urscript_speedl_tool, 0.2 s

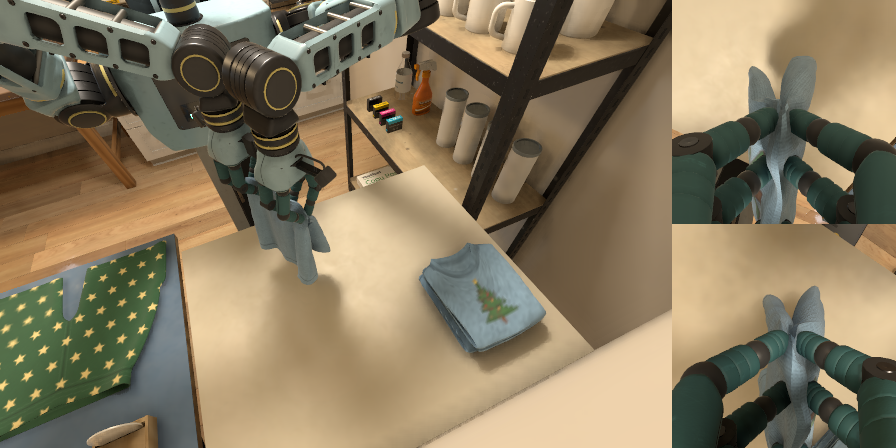R -180 394 408, 0 100 0, 61 0 80, 1, tips 20 -4 131, 19 14 131, -19 18 129, -19 0 129. L -97 394 347, -1 100 -1, -61 -1 -80, 2, tips 18 8 130, 19 -10 131, -19 -12 132, -19 6 131. Base. Camera 643, -6 78 62, 100 7 0

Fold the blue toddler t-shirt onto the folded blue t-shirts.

speedl(in_tool([-0.008, -0.004, -0.015, -0.03, 0.01, -0.48]), a=5) # right
rq_move(255) # right
set_thumb([0.000, 0.000, 0.000]) # right
set_index([0.000, 0.000, 0.000]) # right
set_middle([0.000, 0.000, 0.000]) # right
set_ring([0.000, 0.000, 0.000]) # right
speedl(in_tool([0.007, -0.048, -0.014, 0.01, -0.01, -0.49]), a=5) # left
rq_move(255) # left
set_thumb([0.000, 0.000, 0.000]) # left
set_index([0.000, 0.000, 0.000]) # left
set_middle([0.000, 0.000, 0.000]) # left
set_ring([0.000, 0.000, 0.000]) # left
set_base([0.000, 0.000, 0.00])
